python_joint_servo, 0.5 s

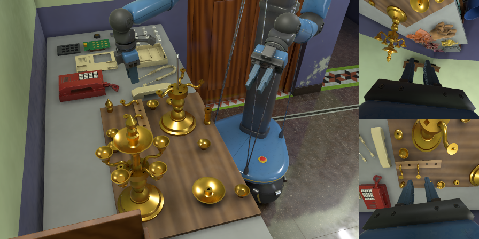R joints 3 46 45 3 -96 30, 669 -232 241, -7 5 -100, 53 85 0, 30. L joints 0 6 113 0 -58 0, 643 215 365, 86 0 -50, 0 100 0, 26. Torso joints 834. Base. Camera 1438 486 955, -62 -42 -66, -56 83 0
right.servo_j([0.045, 0.808, 0.784, 0.045, -1.667, 0.521])
right.gripper.move(0.030)
left.servo_j([-0.004, 0.097, 1.966, -0.008, -1.018, 0.006])
left.gripper.move(0.026)
torso.move(0.834)
base.move(0.000, 0.000, 0.000)

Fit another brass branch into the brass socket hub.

right.servo_j([0.064, 0.793, 0.798, 0.056, -1.662, 0.644])
left.servo_j([-0.004, 0.097, 1.966, -0.009, -1.018, 0.006])
